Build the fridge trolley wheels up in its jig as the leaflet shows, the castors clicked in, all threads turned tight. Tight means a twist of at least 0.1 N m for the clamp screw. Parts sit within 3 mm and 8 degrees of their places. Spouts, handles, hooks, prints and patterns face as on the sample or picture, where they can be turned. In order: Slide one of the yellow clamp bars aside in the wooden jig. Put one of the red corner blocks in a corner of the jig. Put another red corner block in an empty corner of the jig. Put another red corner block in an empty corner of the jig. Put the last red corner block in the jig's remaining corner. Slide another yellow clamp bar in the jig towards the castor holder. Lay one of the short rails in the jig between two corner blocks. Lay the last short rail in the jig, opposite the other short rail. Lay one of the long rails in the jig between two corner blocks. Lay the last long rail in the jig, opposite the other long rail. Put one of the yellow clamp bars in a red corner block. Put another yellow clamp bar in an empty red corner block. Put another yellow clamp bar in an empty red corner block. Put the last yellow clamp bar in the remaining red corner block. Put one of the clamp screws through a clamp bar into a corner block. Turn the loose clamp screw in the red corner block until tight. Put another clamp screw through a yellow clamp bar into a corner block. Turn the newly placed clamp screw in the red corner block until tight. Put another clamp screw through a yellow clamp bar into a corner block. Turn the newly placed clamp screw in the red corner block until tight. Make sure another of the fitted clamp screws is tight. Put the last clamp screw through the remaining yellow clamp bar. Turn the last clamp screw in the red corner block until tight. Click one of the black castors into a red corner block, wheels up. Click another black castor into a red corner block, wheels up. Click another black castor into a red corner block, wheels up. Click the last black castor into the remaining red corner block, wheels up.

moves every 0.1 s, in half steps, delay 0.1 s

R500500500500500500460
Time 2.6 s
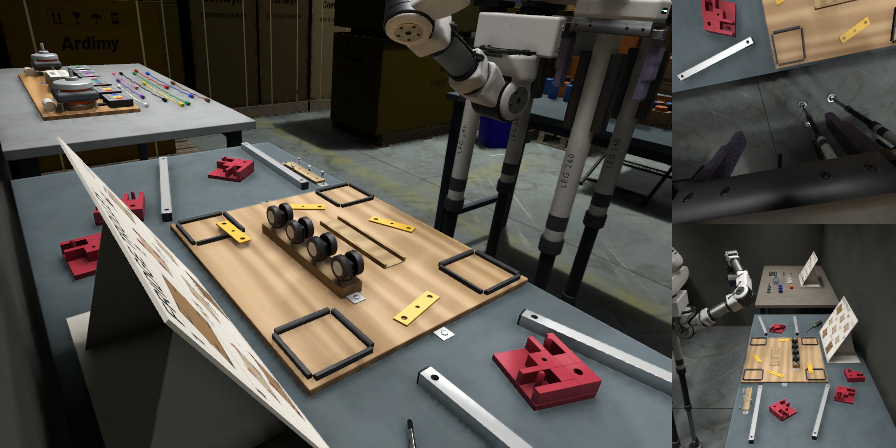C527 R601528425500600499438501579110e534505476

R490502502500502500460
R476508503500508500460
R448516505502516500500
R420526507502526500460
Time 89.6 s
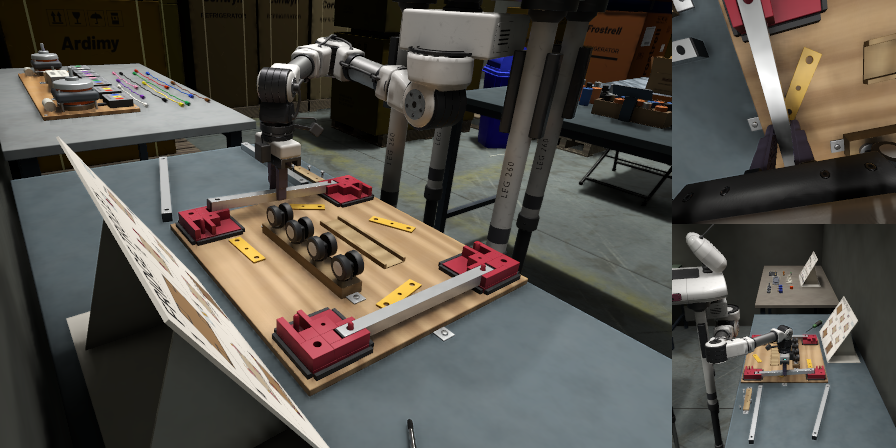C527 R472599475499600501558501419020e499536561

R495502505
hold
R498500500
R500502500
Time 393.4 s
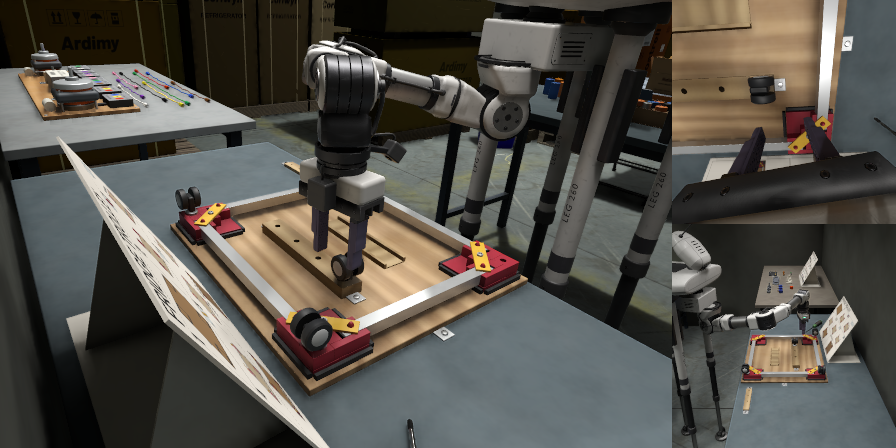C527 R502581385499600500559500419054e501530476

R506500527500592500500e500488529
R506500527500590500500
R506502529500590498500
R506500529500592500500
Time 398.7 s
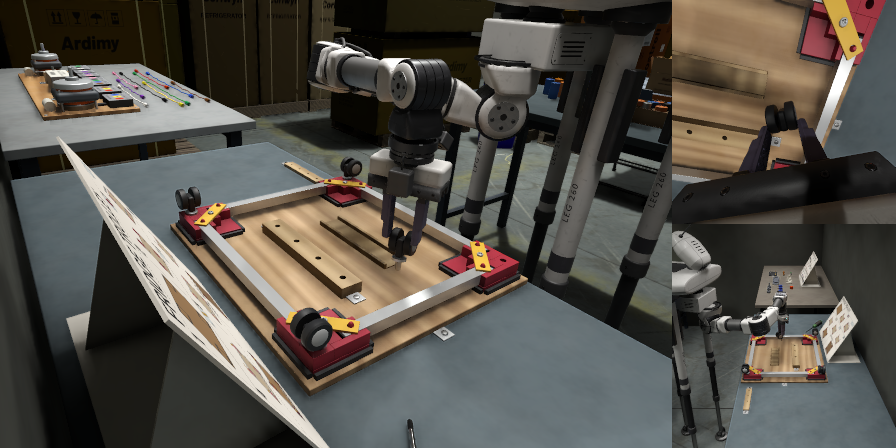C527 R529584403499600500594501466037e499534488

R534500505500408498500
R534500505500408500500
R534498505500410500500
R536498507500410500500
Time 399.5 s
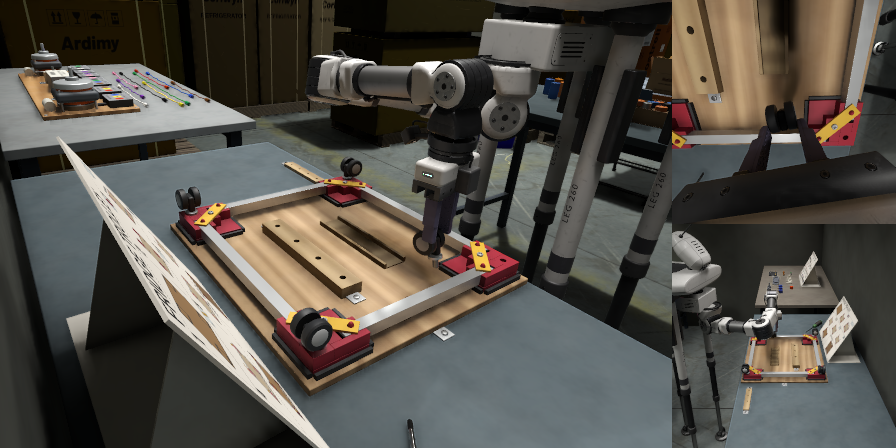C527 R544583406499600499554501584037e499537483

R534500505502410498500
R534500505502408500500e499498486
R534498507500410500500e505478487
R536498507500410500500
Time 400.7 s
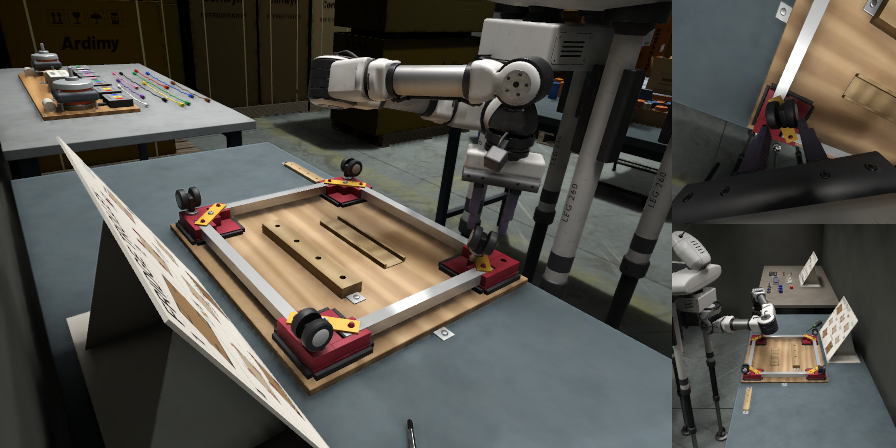C527 R566582410498600500401498512020e501538469

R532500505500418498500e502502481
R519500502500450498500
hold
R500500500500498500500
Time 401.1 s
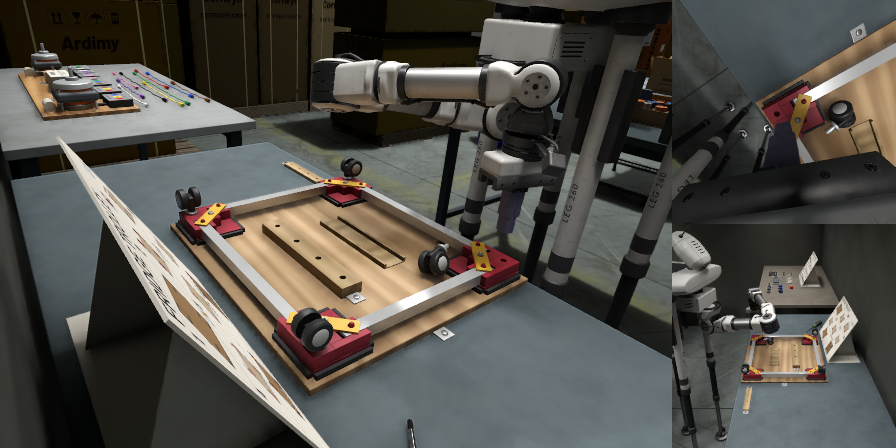C527 R572583411500600500406499466000e501538466

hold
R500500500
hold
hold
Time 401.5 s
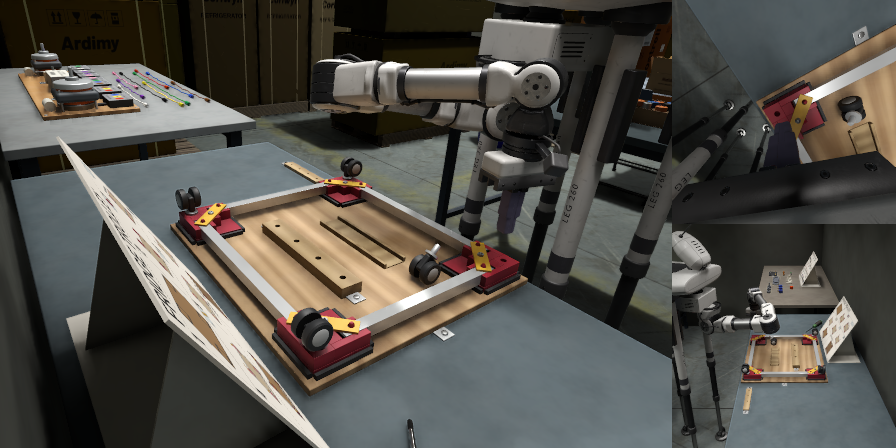C527 R572583411499600500406499466000e501538466

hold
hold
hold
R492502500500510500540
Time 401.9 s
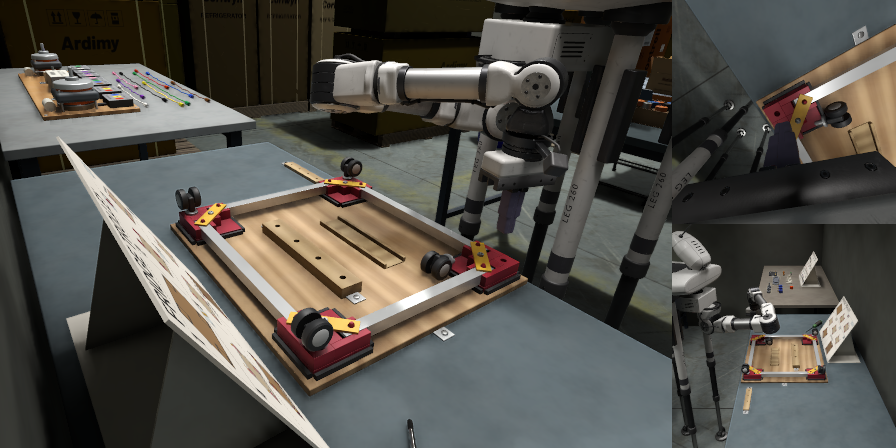C527 R572583411499600500406499466000e501538466

R481504498500522500540
R466508495500542500540
R452510494500562500540
R439512493500576500534
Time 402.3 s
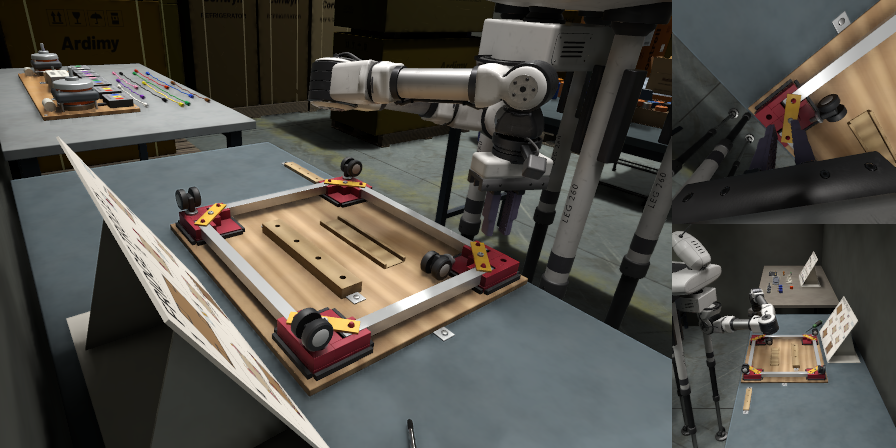C527 R565584410499600500400499495035e500537472

R433514494500582500500
R431514492500584500500
R433514492500584500500
R437512493498580500500
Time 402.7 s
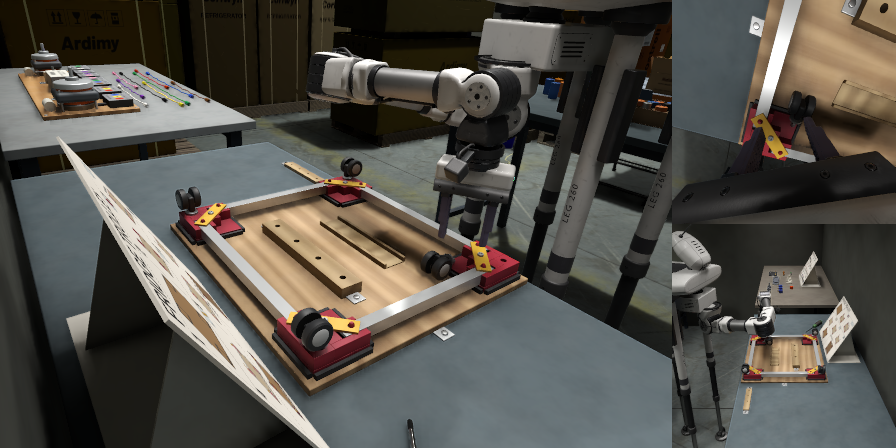C527 R550587408500600500415500553055e499536483

R443510494500570502500
R460508494500550500500
R475506497500532500500
hold
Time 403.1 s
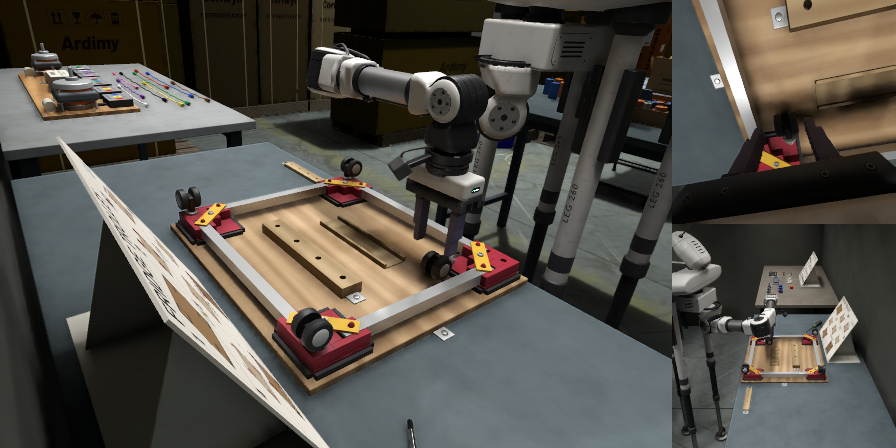C527 R541589407500600500443500582055e499535488

hold
R500500498500500500500
hold
R500500500
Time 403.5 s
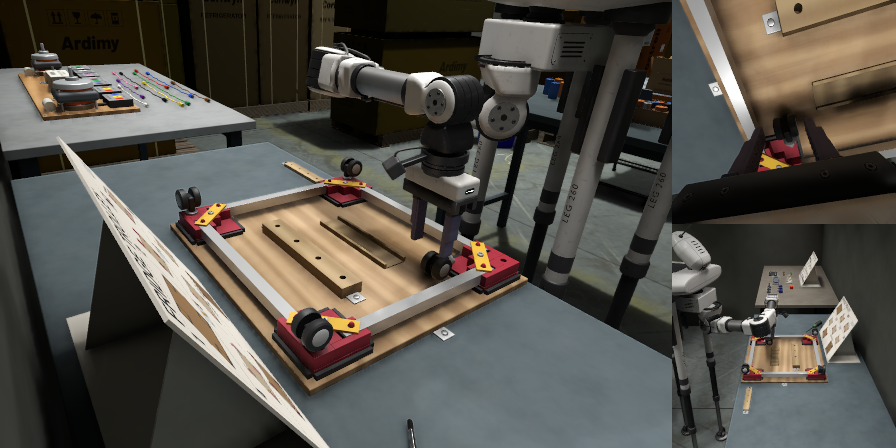C527 R541589407500600500444500583055e499535488

hold
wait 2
R502500502500512500495
R504500501500528500500
R505500503500550502500
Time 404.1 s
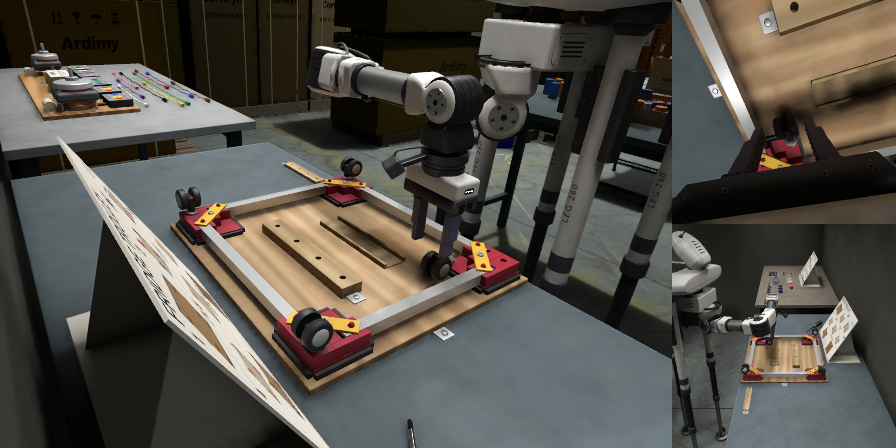C527 R541589407500600500452500588055e499534488

R508500507500570502500
R510498508500582500500
R512498508500586500500
R511500506500588500500
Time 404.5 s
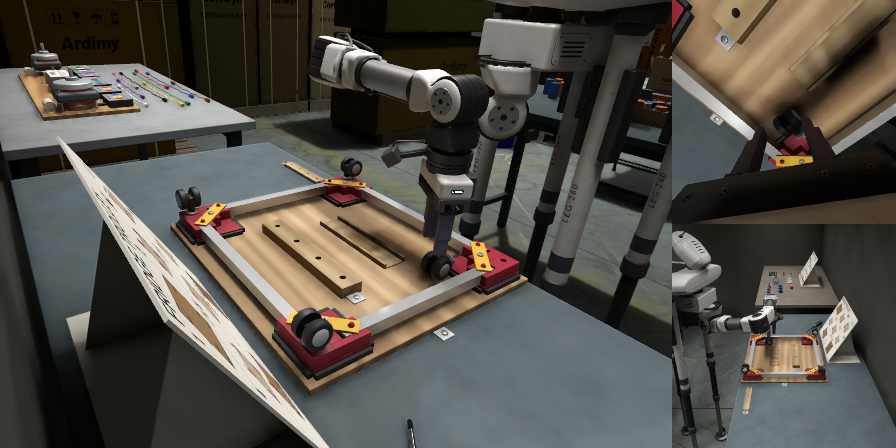C527 R543589409499600500507500600050e501529489

R509500506498588500500
R510498508498588500500
R510498508500588500500e508476507
R509500506500590500500e507478503
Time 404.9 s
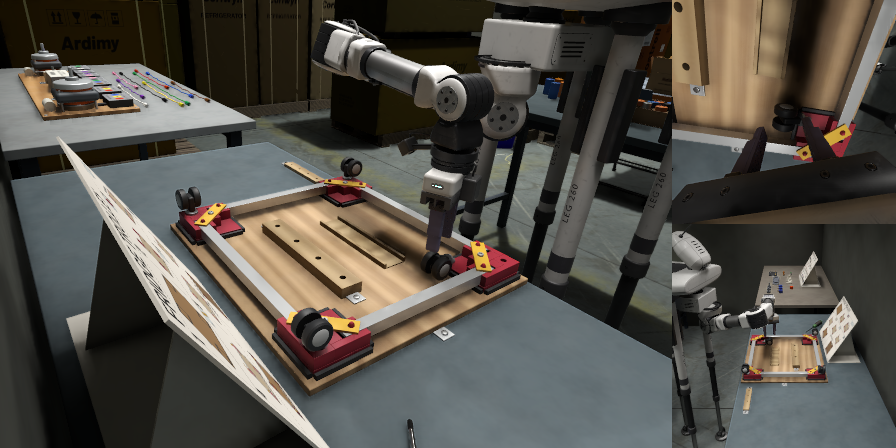C527 R545588410499600500566501575050e502522490

R511500506500590498500e498504502
R512498508500588500500e497506503
R510500508500588500500e502496502
R509498506500588500500e498504500
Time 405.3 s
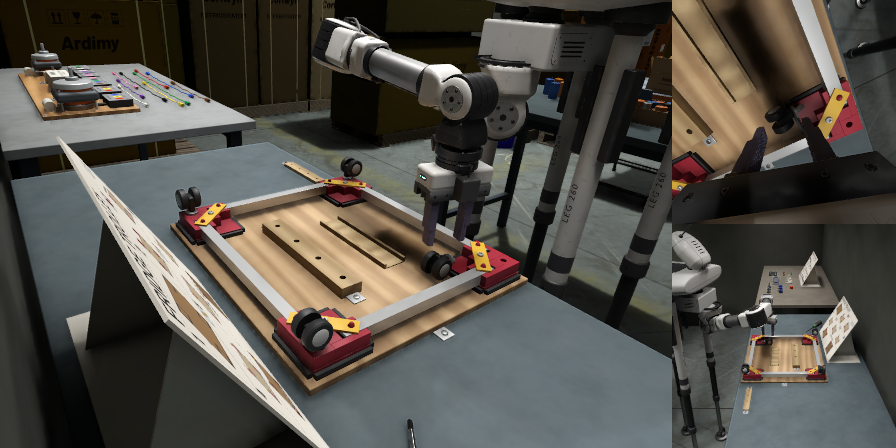C527 R547588412499600499598501520050e503522490

R509498506500588500500e498502502
R511500506500588500500e500498500
R512500508500588500500e498506500
R512498508500586500500e500500502
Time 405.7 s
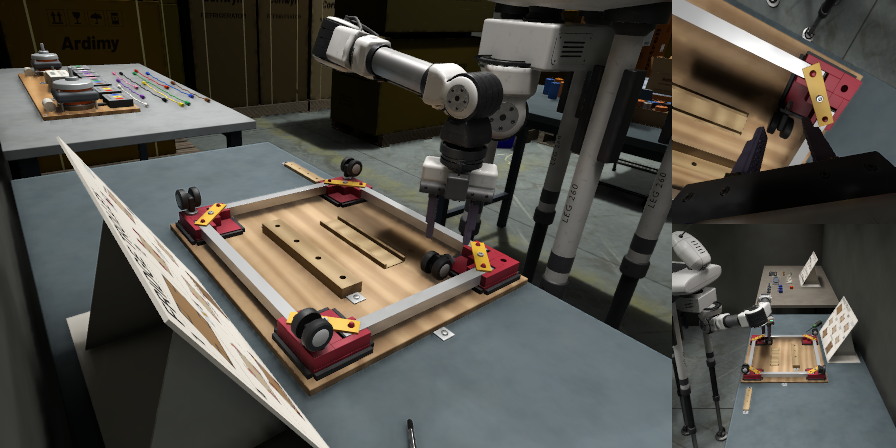C527 R550588413499600499590501456050e502523490

R508500507500580500500e505486503
R507500505500560500500e500498500
R505500503500538500500e493520497
R502500502500518500500
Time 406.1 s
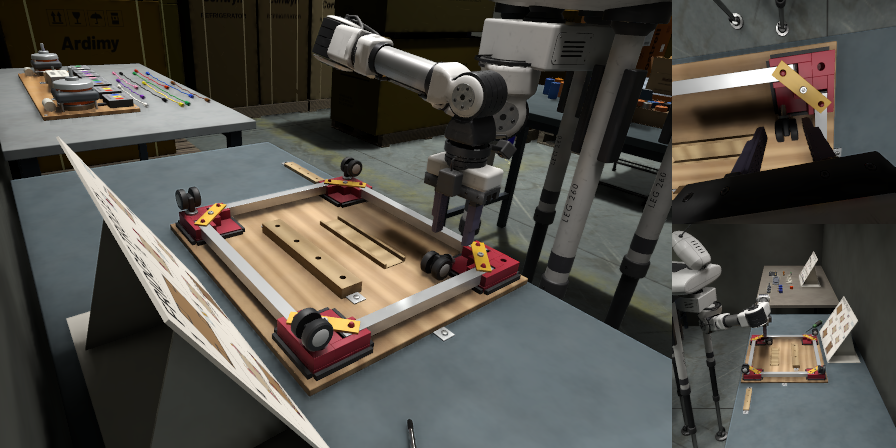C527 R551588414499600499562500421050e502523490

R500500500
hold
hold
hold
R497502497506500491505
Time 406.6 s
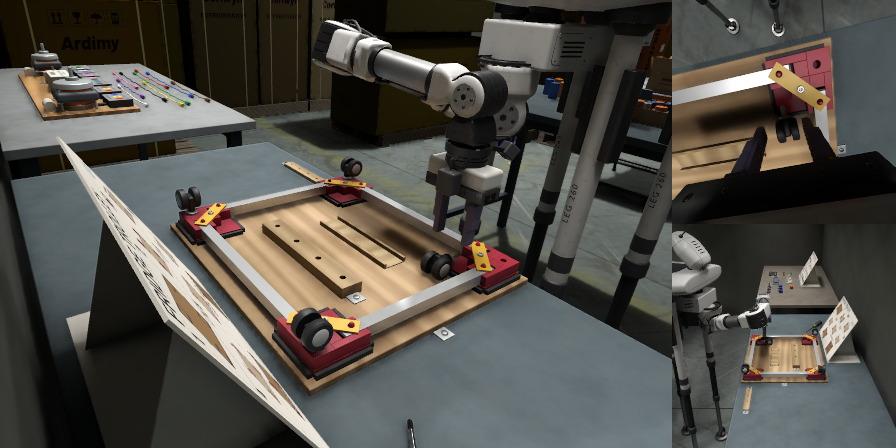C527 R551588414499600499560500420050e502524490

R492504493514502481500
R488506490522502469500
R485508489527502462500
R483510487528502459500
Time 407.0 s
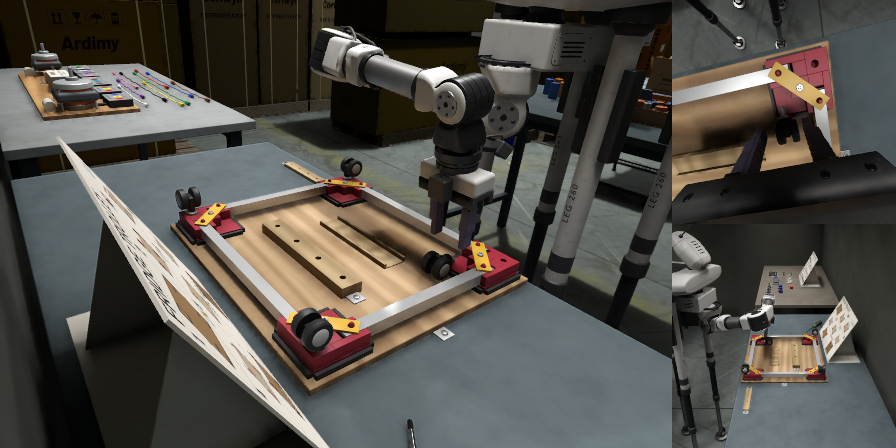C527 R549589413516598511559500419055e500531487

R483512487527502462500e491558465
R488520490520500471500
R493532495511500483500
R498538498
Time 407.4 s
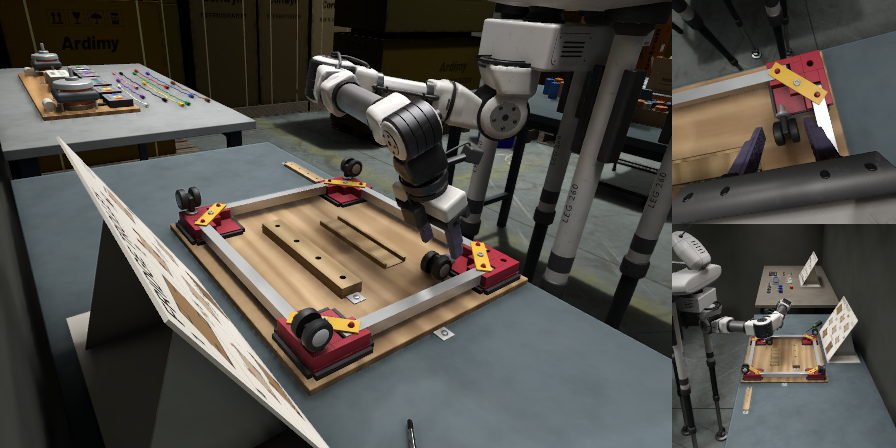C527 R546593411539588528558499419055e499541482

R500538498502500500500
R500536500
R500530500500500500460
R500518500498500500460
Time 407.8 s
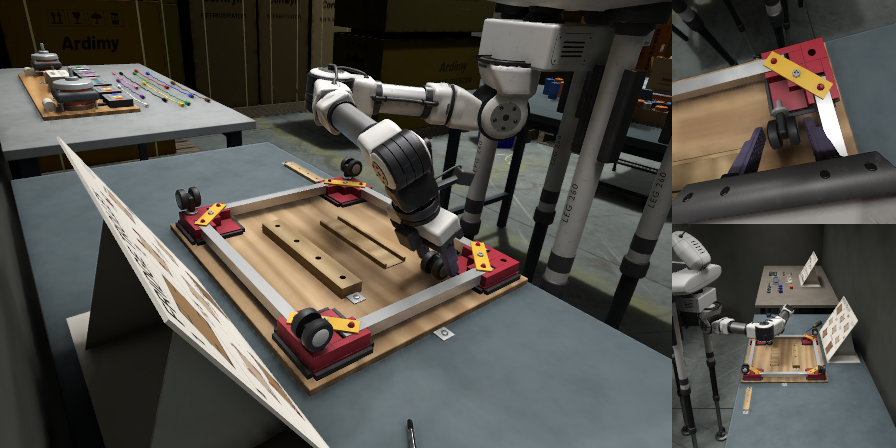C527 R546601411540587529558500419055e498545481

R500506500498500500460
hold
hold
R500500500500500500460
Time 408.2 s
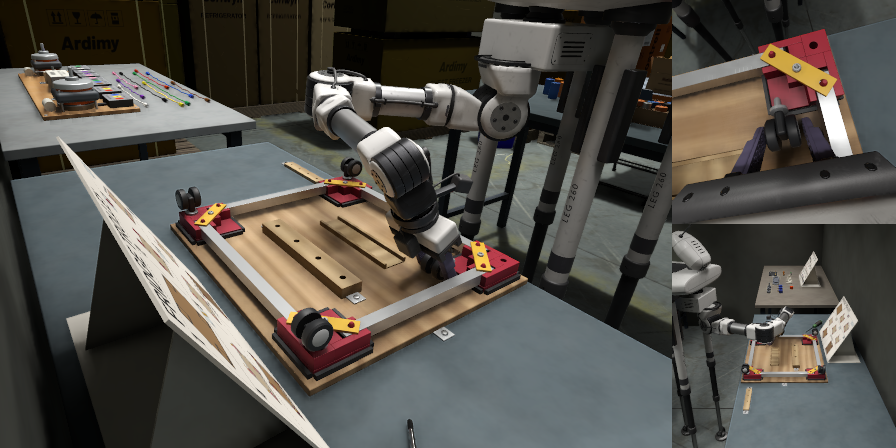C527 R546602411540587528558499419038e498545481

R500500500500500500490
R500500500500500500490
R500500500500500500490
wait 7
R500484500
R500466500
R500446500
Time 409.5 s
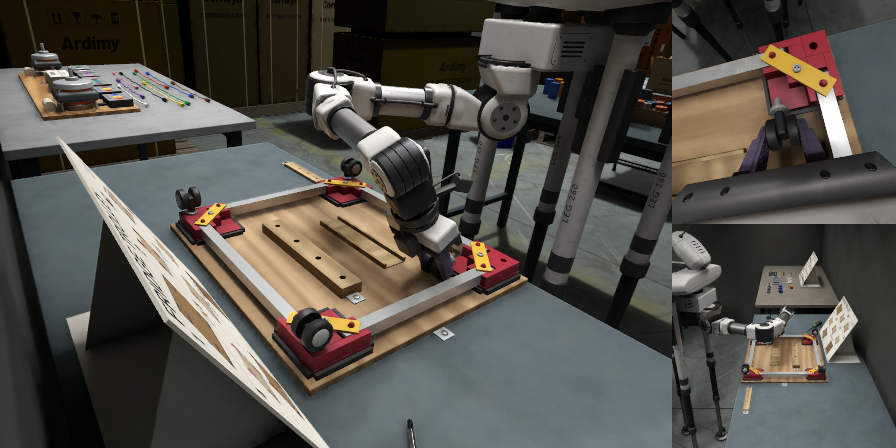C527 R546600411540587528558499419037e498544482

R500436500
R500442500
R500456500502500500500
R500476500
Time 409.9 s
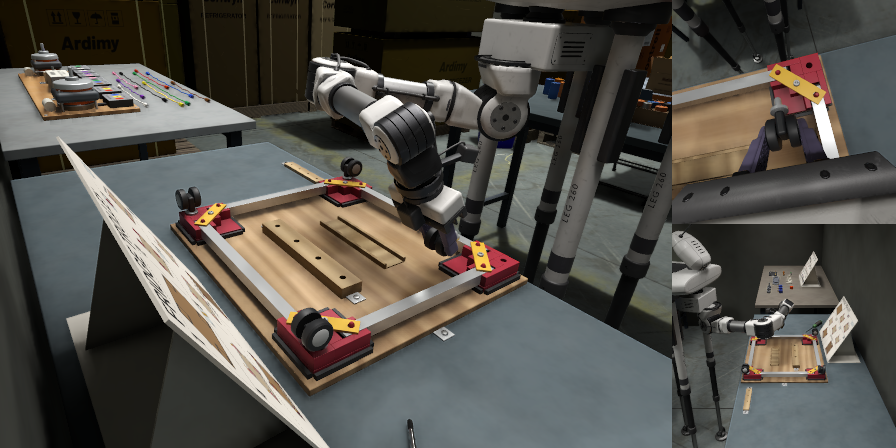C527 R546588411540587528558499419037e499537482

hold
R500500500
hold
B499500500
B491497500
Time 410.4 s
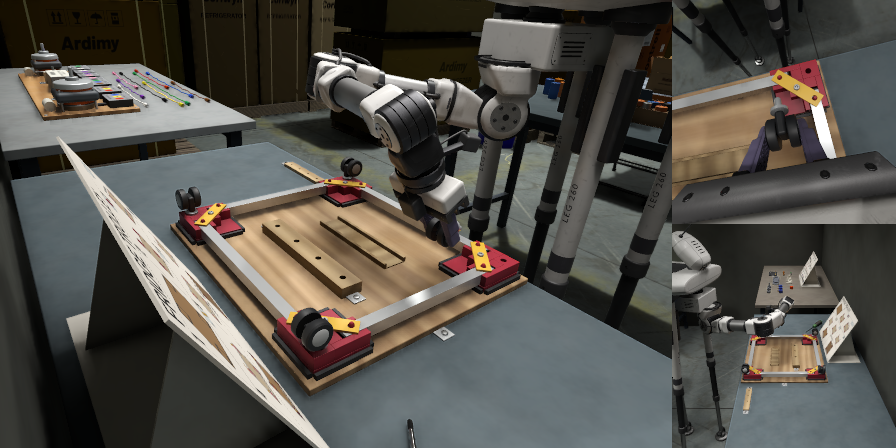C527 R546586411541587529558500419037e499537481

B477493500
B462489500
B452486500
B450485500
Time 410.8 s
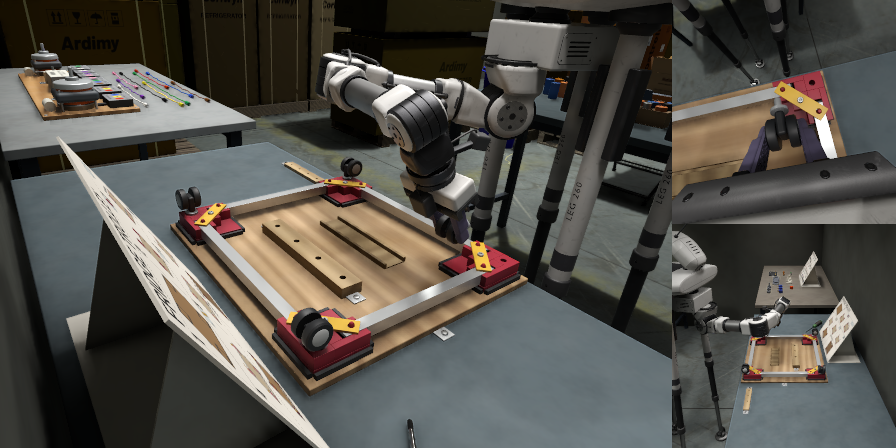C527 R556586418541587529558500419037e511537490

B455487500
B466490500
B482495500
hold
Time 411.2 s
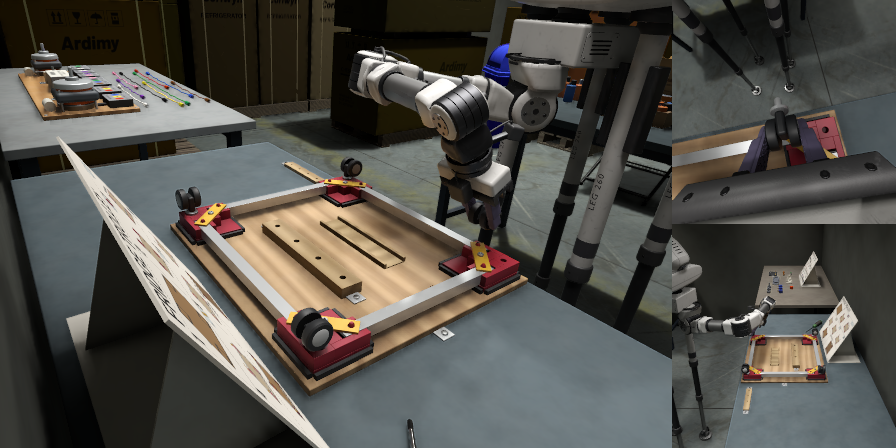C527 R571586429540587528558500419037e524537500

hold
hold
hold
hold
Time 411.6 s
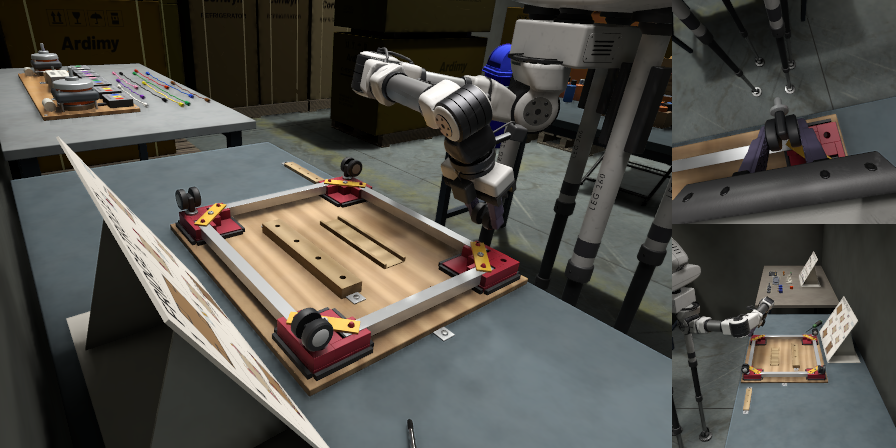C527 R570586428541587529558500419037e523537499

hold
R496500499495490507500
R491500496489476515500
R486498493480462521500
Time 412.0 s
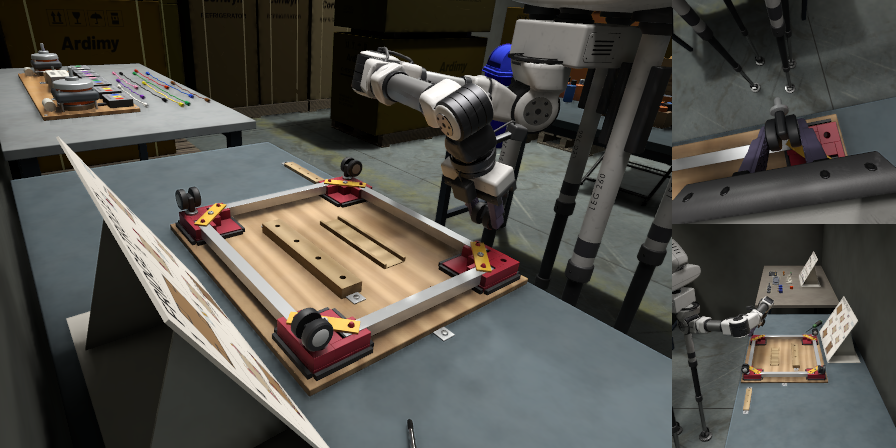C527 R570586428536589529562500422037e523535498

R482498492473454526500
R481498490467448527500
R483498485464448524500
R483496485463448520500
